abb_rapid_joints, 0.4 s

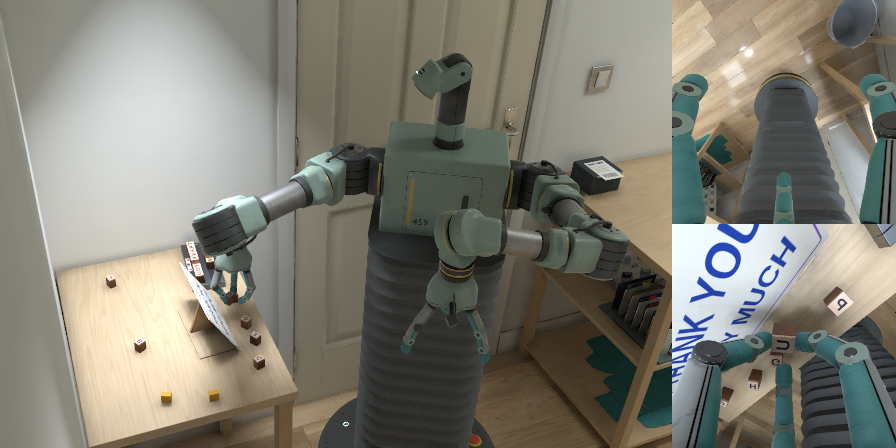R joints 92 36 124 138 95 84 -154, 99 -494 73, 9 -4 -100, -64 77 -9, 27, tips 0 -20 147, 16 10 147, -23 13 146. L joints 103 14 -80 89 -124 129 -29, 486 20 359, 0 0 -100, 50 -87 0, 142, tips 0 82 147, 71 -41 147, -71 -41 147. Torso joints 419. Base. Camera 1628 -70 1361, -82 -9 -56, -13 99 4
T_ROB_R: MoveAbsJ [91.7,35.8,124.2,137.6,94.8,84.5,-154.0], vmax, fine, tool0;
T_ROB_R: g_MoveTo 27.5;
T_ROB_R: Set_thumb [0.0,-20.2,146.6];
T_ROB_R: Set_index [15.7,9.6,146.6];
T_ROB_R: Set_middle [-23.1,13.3,146.5];
T_ROB_L: MoveAbsJ [103.0,14.3,-80.5,88.6,-123.6,128.7,-29.4], vmax, fine, tool0;
T_ROB_L: g_MoveTo 142.1;
T_ROB_L: Set_thumb [0.0,82.0,146.6];
T_ROB_L: Set_index [71.1,-41.0,146.5];
T_ROB_L: Set_middle [-71.1,-41.0,146.5];
Set_torso [418.5];
Set_base [0.0,0.0,0.0];

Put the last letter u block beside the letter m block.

T_ROB_R: MoveAbsJ [91.1,57.5,119.3,126.9,90.3,85.6,-137.5], vmax, fine, tool0;
T_ROB_R: g_MoveTo 12.7;
T_ROB_R: Set_thumb [0.0,-15.5,145.4];
T_ROB_R: Set_index [11.5,3.1,143.7];
T_ROB_R: Set_middle [-22.5,12.7,146.4];
T_ROB_L: MoveAbsJ [103.2,14.4,-80.6,88.3,-123.5,128.7,-29.7], vmax, fine, tool0;
Set_torso [416.9];
